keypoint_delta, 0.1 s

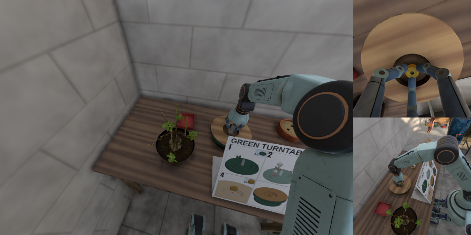R 305 563 406, 0 100 1, 47 0 -88, 23, tips 0 -19 147, 17 9 147, -18 10 146. Base. Camera 644, 0 75 66, 100 0 0

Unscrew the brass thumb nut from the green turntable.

R500499499496500478503500522t500512494i485494493m514492493
